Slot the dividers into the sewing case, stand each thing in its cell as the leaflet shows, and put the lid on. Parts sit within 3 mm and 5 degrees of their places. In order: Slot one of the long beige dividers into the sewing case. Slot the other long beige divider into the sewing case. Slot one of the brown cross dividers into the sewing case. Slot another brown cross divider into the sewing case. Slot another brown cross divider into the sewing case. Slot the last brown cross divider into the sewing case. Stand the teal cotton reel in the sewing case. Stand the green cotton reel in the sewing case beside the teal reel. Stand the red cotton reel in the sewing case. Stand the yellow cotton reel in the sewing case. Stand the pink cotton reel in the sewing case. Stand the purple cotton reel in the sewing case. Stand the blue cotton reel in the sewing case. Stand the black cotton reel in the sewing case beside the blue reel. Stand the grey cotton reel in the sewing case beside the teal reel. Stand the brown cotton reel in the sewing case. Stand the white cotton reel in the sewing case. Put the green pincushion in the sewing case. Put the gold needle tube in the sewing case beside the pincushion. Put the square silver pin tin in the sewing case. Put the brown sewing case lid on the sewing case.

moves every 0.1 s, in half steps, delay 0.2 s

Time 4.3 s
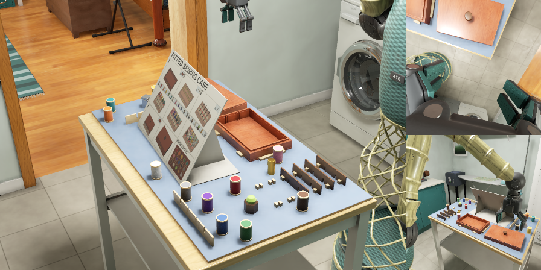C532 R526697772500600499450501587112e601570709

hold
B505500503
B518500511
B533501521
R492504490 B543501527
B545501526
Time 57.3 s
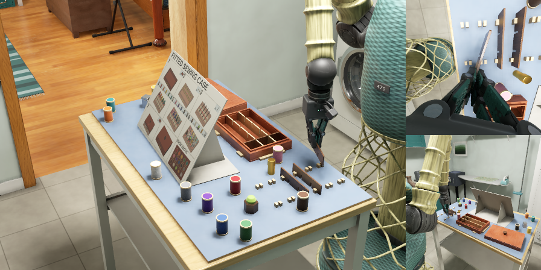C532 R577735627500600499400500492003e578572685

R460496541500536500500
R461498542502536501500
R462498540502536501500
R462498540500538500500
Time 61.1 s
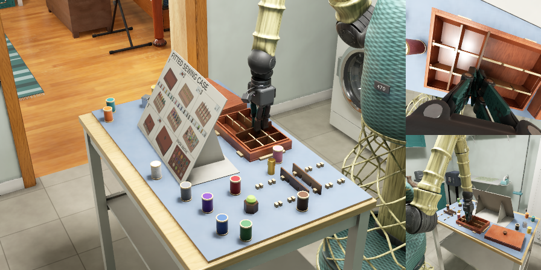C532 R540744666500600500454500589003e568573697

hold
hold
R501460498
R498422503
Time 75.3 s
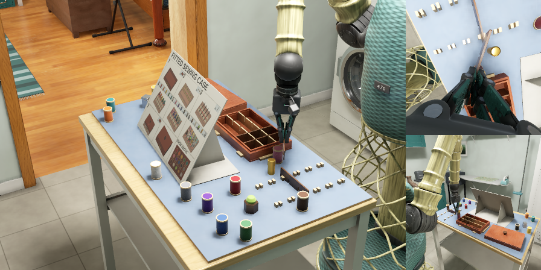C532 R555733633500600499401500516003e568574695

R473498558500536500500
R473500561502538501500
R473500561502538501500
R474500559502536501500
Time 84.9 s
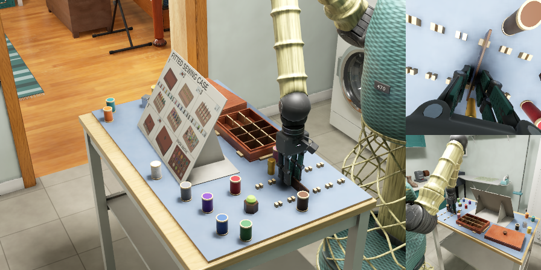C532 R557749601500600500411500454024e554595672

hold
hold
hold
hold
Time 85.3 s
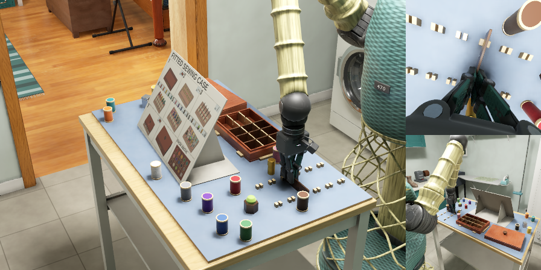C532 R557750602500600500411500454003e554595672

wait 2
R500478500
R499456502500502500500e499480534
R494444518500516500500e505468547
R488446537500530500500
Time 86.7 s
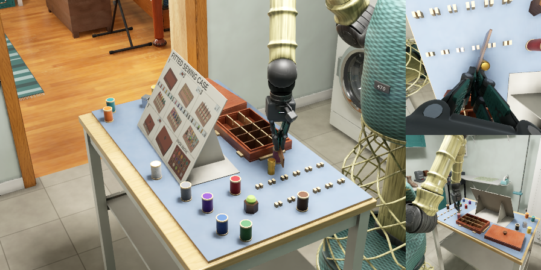C532 R549734624500600500400500499003e561579694

R476498572500536500500e510484538
R476498572502536501500e513484533
R478498573502538501500e515484530
R478500573502536501500
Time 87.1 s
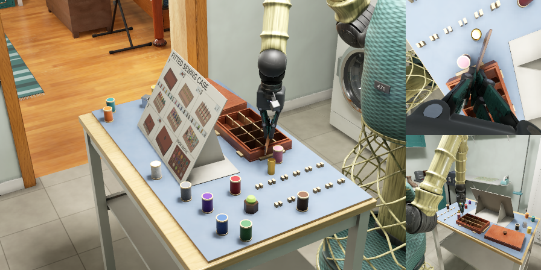C532 R544733641500600500404501527003e564574702

R476500572500536500500
R478500573500536500500
R478500573502536501500
R478500573502538501500
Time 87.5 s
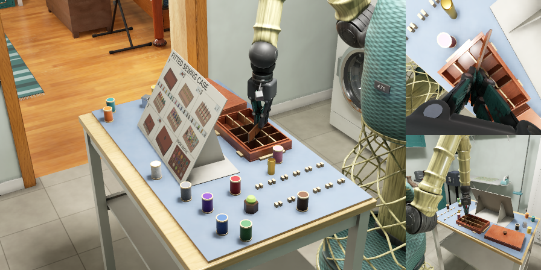C532 R539733657501600500415501553003e566571710

R476502572502538501500
R476504572502536501500
R479506571502534501500
R481508563502532501500
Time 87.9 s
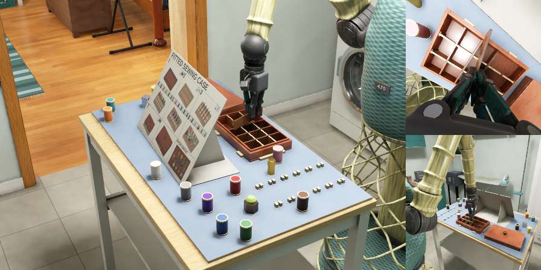C532 R534734673500600499433501575003e568569717

R485512545502524501500
R491514527500512500500
R496510511501504498500
hold
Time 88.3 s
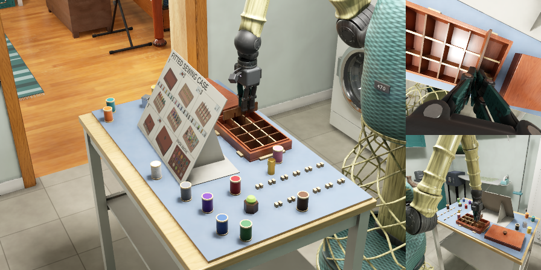C532 R530736686500600500452500588003e567569720

R501498498502500501500
hold
hold
hold
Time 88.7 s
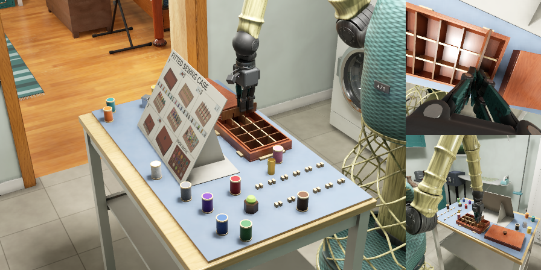C532 R529737688501600500454500589003e566570720

hold
hold
hold
R500500500
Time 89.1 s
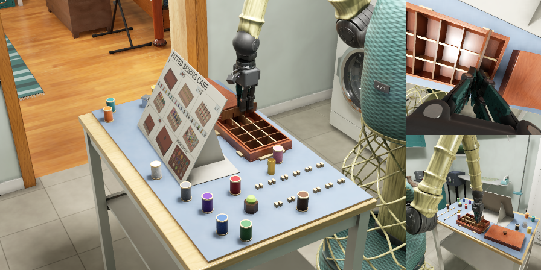C532 R529737688500600500454500589003e567570720

hold
R500506500502500497500
R501510498502500492500
R499510497502500492500
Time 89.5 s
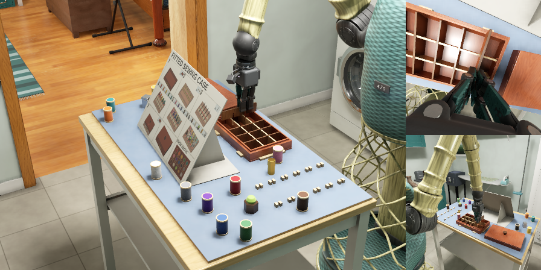C532 R529737688501600500454500589003e567570720

R498508499503500495500
R498506499
R498504496
R498508499497500505500
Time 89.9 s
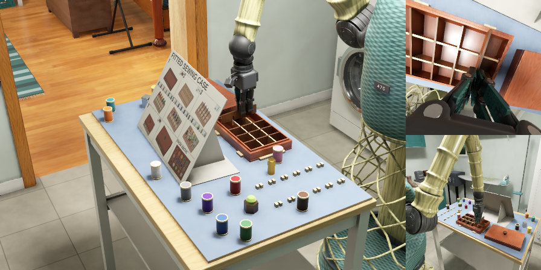C532 R529739688506600503454500589003e563572720

R502512501495500509500
R503514499496500507500
R503514499498500503500
R502516501
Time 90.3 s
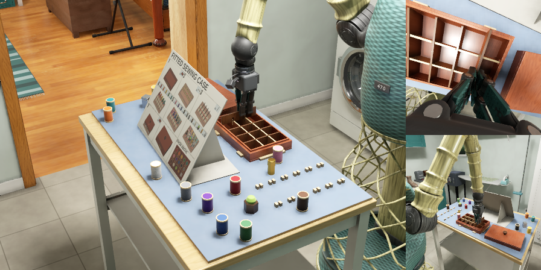C532 R529741687502600500454500589003e562572718

R502514501
R502508501
hold
R500500500
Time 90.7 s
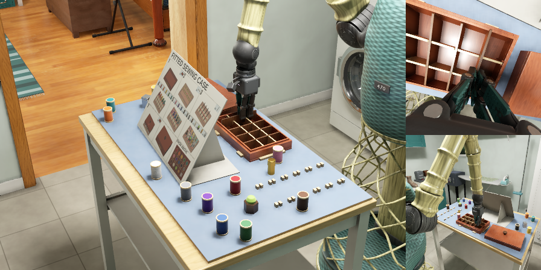C532 R529745688501600500454500589003e560574715

hold
hold
R501508498
R503516499
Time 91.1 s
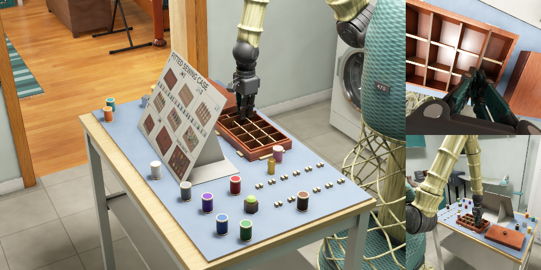C532 R529745688501600500454500589003e560574714

R500518500
R500512500
R500506500
hold
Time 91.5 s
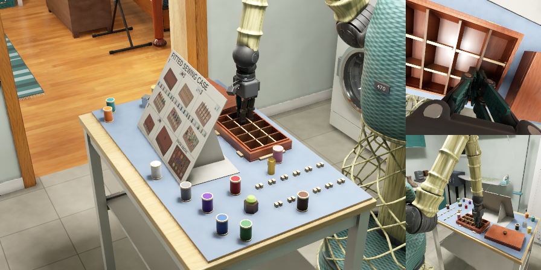C532 R529748688501600500454500589003e558576712

hold
R500500500500500500540
hold
hold
hold
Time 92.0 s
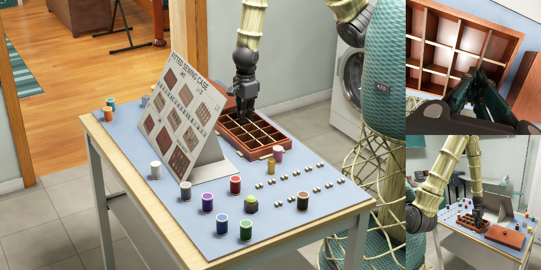C532 R529748688501600500454501589003e557576712

hold
hold
hold
hold
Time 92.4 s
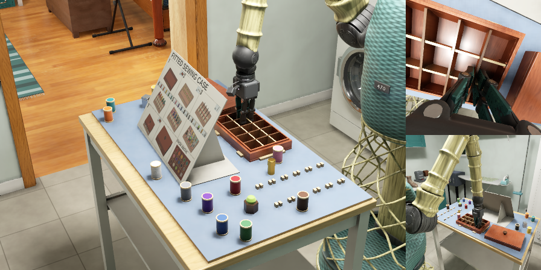C532 R529749688501600500454501589021e557576712

hold
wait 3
R501478498
R499456502e530474539
R484446519500502500500e531472562
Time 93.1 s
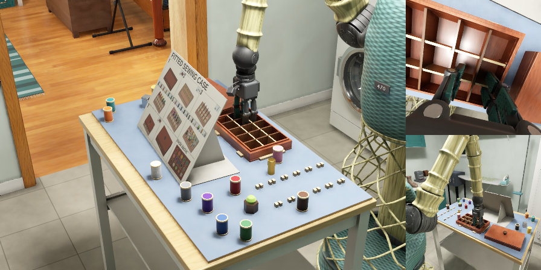C532 R529748688501600500454500589046e557576712

R465448540500504500500e524480574
R444462555500506500500e510490578
R433474567500510500500e497502575
R428482571502510501500e492508569
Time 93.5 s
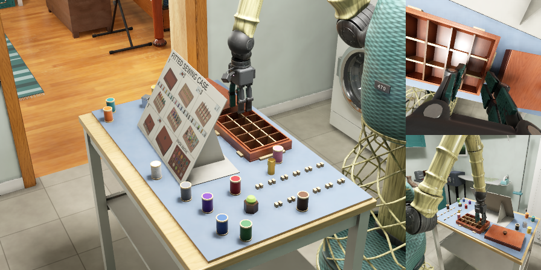C532 R524737693500600499456501590046e564571724

R430484572502510501500e488512563
R430486572502510501500
R427488573502510501500
R425490572502510501500
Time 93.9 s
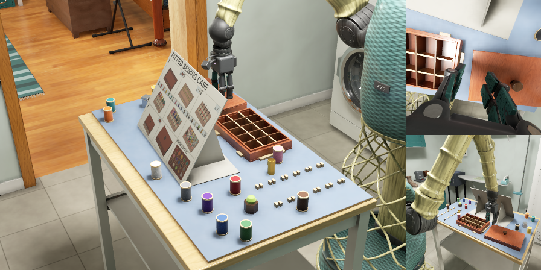C532 R508733709501600499463501593046e562573741

R423492568502510501500
R420492564502510501500
R417492558502512501500e473528538
R408494546502512501500
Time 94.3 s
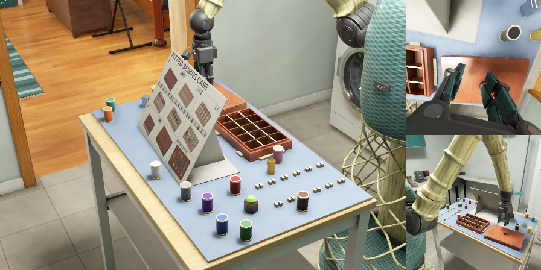C532 R492731725501600499470501595046e559577753

R404496534502512501500
R400498516502512501500
R398498500501514503500
R398500488501512503500
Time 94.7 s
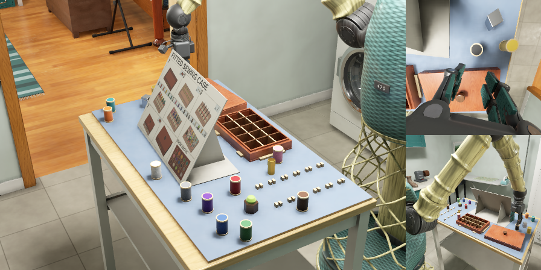C532 R471730734501600500479501598046e551584759

R399502482501512503500
R399504475501512503500e445550472
R400504473499512502500
R400504473499510502500
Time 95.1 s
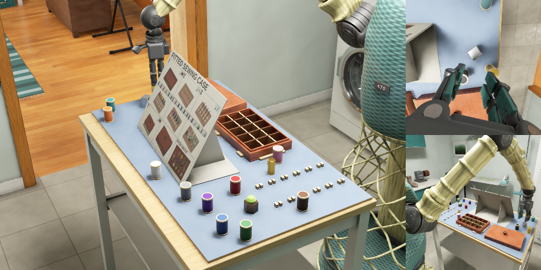C532 R449730732501600500488500599046e539593755

R401506472501510503500
R401508472501512503500
R402508473501512503500
R411512478501510503500
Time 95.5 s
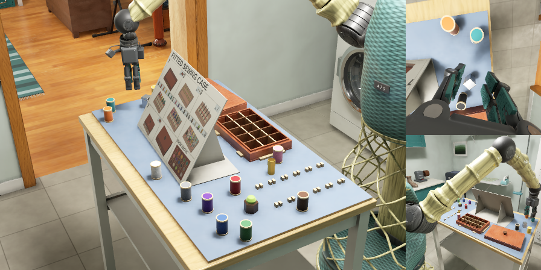C532 R426731727501600500496500600046e527606748

R426518480499508502500
R454524484499506502500
R482528492
R498516496
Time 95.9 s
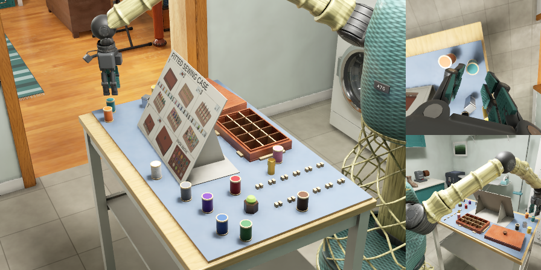C532 R408735723501600500504500600046e516622739

hold
R501498498
R501500498
hold
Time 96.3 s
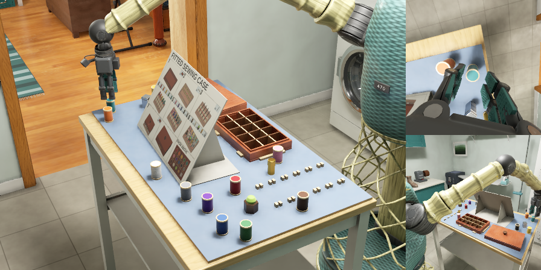C532 R407738723500600500505500600046e514626737

hold
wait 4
R504496498
hold
R501496498
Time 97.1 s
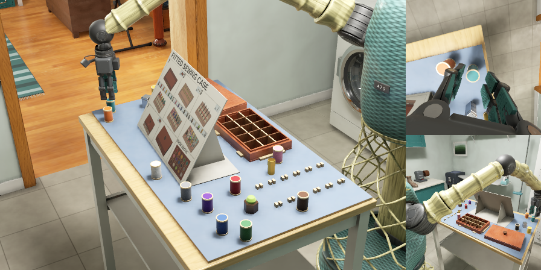C532 R407738723500600500505500600046e514626737

hold
hold
R501516498
R502530497
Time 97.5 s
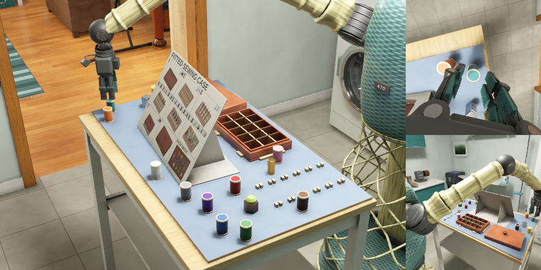C532 R407738722500600500505500600046e514626737

R501532498
R501524498
R503510499
R503500499
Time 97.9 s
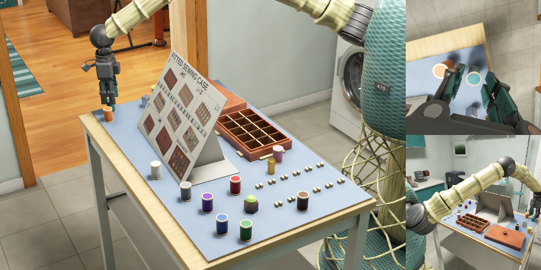C532 R407743722500600500505500600046e512629737

hold
hold
R501498498500500500481
hold
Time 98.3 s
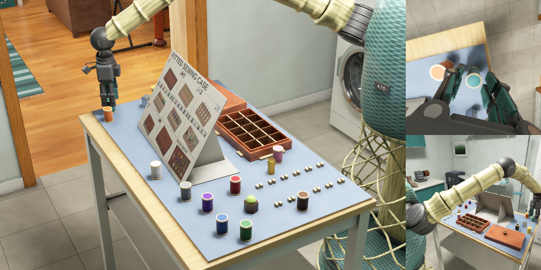C532 R407744722500600500505500600046e512629737

hold
hold
hold
R500500500500500500496
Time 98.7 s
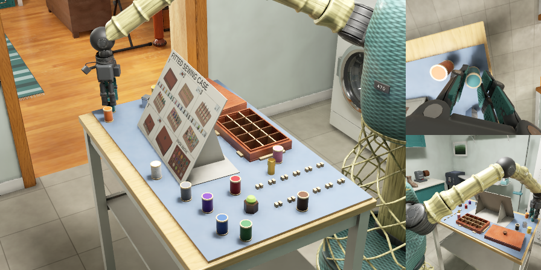C532 R407744722500600500505500600030e512629736

hold
R503498499
R503498499
R503494499
R501476498
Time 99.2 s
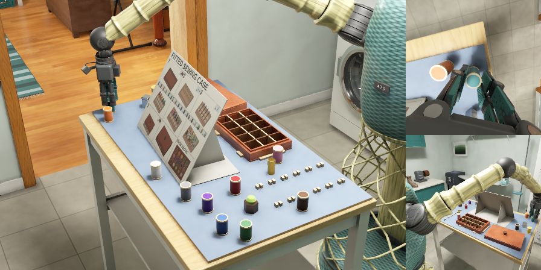C532 R407744722500600500505500600030e512629737

R506458501
R532452509500508500500e527450521
R562456520500516500500
R584460526500520500500
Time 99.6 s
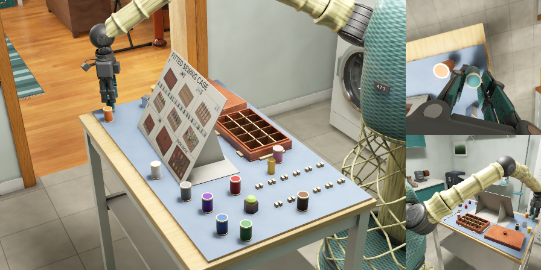C532 R407740722500600500504500600030e513627737

R595464528500524500500
R599470526501524498500
R599476526501522498500
R601482522501522498500
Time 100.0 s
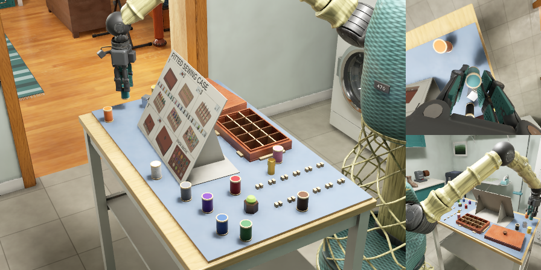C532 R424732727499600499519501598030e524609743

R604488520501522498500
R605490515501522498500e556442500
R605492511501522498500
R605496504501522498500
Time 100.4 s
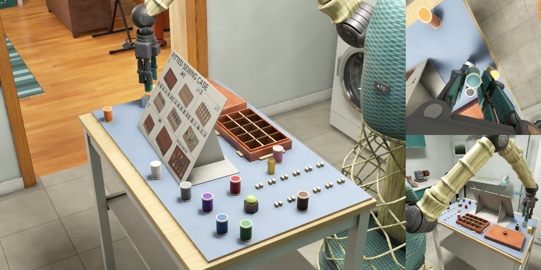C532 R446728732499600500535501594030e538593744

R604498494501524498500
R601498478501526498500
R597498465499526497500
R589500448499526497500
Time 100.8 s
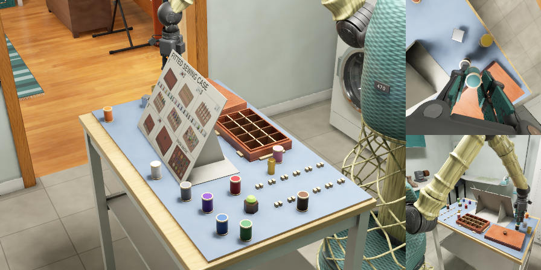C532 R468727733499600500551500586030e550581741

R579502433501526498500e538474439
R570502421500524500500e534478434
R563500417498524499500
R556498412498524499500
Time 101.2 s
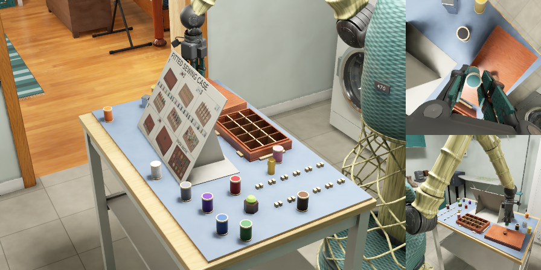C532 R488728722500600500567500574030e560573729

R553500410498524499500
R552500408498524499500
R549500408500522500500
R542504418500520500500
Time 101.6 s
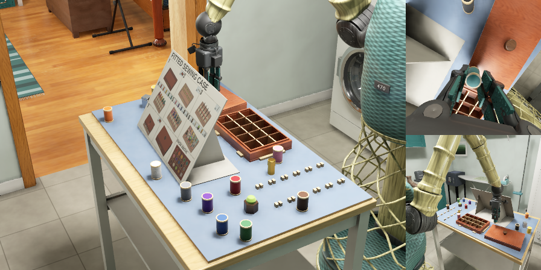C532 R500728704500600500580500561030e567570712

R533512431498518499500
R518522462
R504526489
R500518500
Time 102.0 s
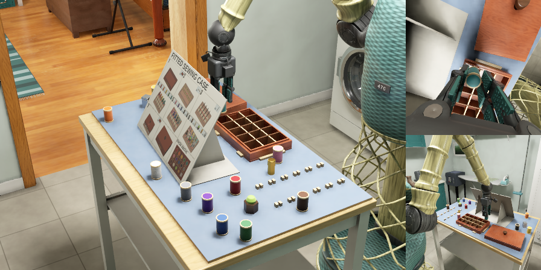C532 R510729686500600501588500547030e574570696

hold
hold
hold
hold
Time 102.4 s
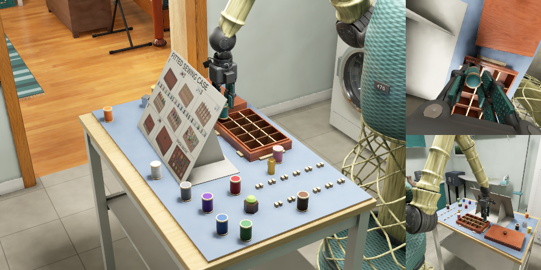C532 R510733685501600500589499546030e571572695

hold
hold
hold
R501516498
